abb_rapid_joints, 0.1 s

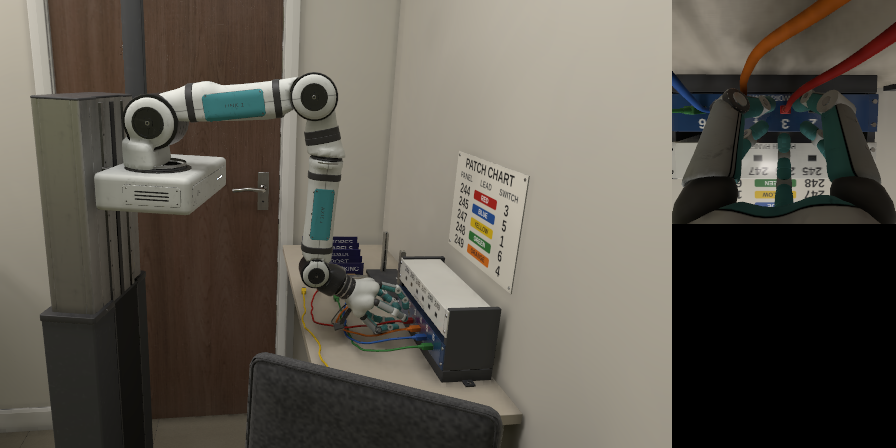R joints -2 72 111 -10 -63 -37, 638 63 74, 85 18 -50, 27 66 70, 43, tips 0 -29 147, 28 -9 146, 17 24 146, -17 24 147, -28 -9 147. Torso joints 868. Base. Camera 500 -1167 651, -2 96 -27, 100 4 5
MoveAbsJ [-2.5,72.1,111.1,-9.5,-63.4,-36.8], vmax, fine, tool0;
g_MoveTo 43.1;
Set_thumb [0.0,-29.4,146.6];
Set_index [28.1,-9.0,146.4];
Set_middle [17.2,24.0,146.2];
Set_ring [-17.3,24.1,146.5];
Set_little [-27.5,-9.3,146.5];
Set_torso [868.0];
Set_base [0.0,0.0,0.0];

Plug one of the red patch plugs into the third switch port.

MoveAbsJ [-2.5,72.0,111.1,-9.6,-63.0,-36.8], vmax, fine, tool0;
g_MoveTo 43.4;
Set_thumb [0.0,-29.9,146.5];
Set_index [28.6,-9.7,146.4];
Set_middle [17.4,24.1,146.1];
Set_ring [-17.2,24.2,146.2];
Set_little [-27.6,-9.3,146.7];
